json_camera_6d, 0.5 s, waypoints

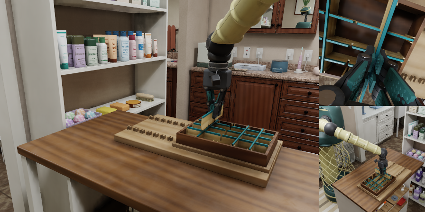R 190 20 862, -1 96 29, -84 -17 52, 3. Base. Camera 396, 1 -96 -28
{"arm": {"position": [0.190, 0.020, 0.862], "rotation": [-0.547, 0.237, -0.803, -0.837, -0.171, 0.520], "gripper": 0.003}, "base": [0.000, 0.000, 0.000]}

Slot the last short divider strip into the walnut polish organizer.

{"arm": {"position": [0.230, 0.032, 0.839], "rotation": [-0.547, 0.234, -0.804, -0.837, -0.166, 0.521], "gripper": 0.000}, "base": [0.000, 0.000, 0.000]}
